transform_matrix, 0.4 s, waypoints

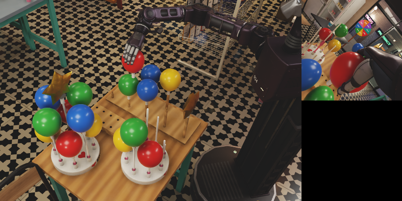R 608 -236 360, 25 26 -93, 45 83 35, 81, tips 13 -10 103, 18 91 103, 3 91 105, -11 88 103, -24 86 87. Base. Camera 771 765 1204, -16 -66 -74, -98 19 4
matrix: -0.859 0.447 0.250 0.608 0.503 0.825 0.256 -0.236 -0.092 0.346 -0.934 0.360; gripper: 0.081; thumb: 0.013 -0.010 0.103; index: 0.018 0.091 0.103; middle: 0.003 0.091 0.105; ring: -0.011 0.088 0.103; little: -0.024 0.086 0.087
base: 0.000 0.000 0.000

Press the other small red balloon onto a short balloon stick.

matrix: -0.950 0.253 0.185 0.609 0.298 0.909 0.292 -0.136 -0.094 0.332 -0.939 0.354; gripper: 0.074; thumb: 0.013 0.000 0.105; index: 0.017 0.086 0.104; middle: 0.004 0.085 0.106; ring: -0.011 0.087 0.103
